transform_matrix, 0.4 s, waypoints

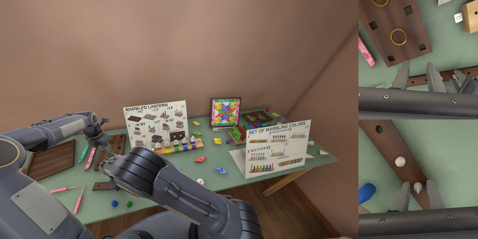R 359 215 24, 0 0 -100, 81 -59 1, 28. L 512 300 161, -1 0 -100, -43 -90 1, 29. Base. Camera 55 -15 734, 72 -16 -67, -21 -98 0
right matrix: 0.589 0.808 0.004 0.359 0.808 -0.589 -0.004 0.215 -0.001 0.006 -1.000 0.024; gripper: 0.028
left matrix: 0.901 -0.434 -0.008 0.512 -0.434 -0.901 -0.003 0.300 -0.006 0.006 -1.000 0.161; gripper: 0.029
base: 0.000 0.000 0.000

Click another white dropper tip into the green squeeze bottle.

right matrix: 0.589 0.808 0.004 0.358 0.808 -0.589 -0.005 0.216 -0.001 0.006 -1.000 0.023; gripper: 0.000
left matrix: 0.901 -0.434 -0.008 0.512 -0.434 -0.901 -0.003 0.300 -0.006 0.006 -1.000 0.160
